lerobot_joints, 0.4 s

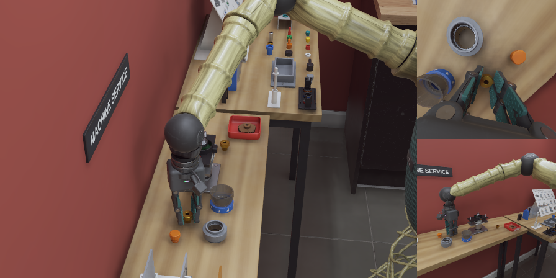R joints 116 8 60 89 -62 -68 -38, 741 143 32, 0 -1 -100, 96 28 0, 25. Torso joints 498. Camera 585 1256 1002, 8 -83 -56, -100 -9 -1
{"j1.pos": 115.8, "j2.pos": 7.6, "j3.pos": 60.0, "j4.pos": 89.0, "j5.pos": -61.9, "j6.pos": -67.6, "j7.pos": -37.8, "grip.pos": 22, "t1.pos": 497.7}

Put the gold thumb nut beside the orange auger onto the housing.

{"j1.pos": 116.2, "j2.pos": 7.7, "j3.pos": 60.1, "j4.pos": 89.0, "j5.pos": -61.7, "j6.pos": -67.8, "j7.pos": -38.2, "grip.pos": 14, "t1.pos": 497.8}
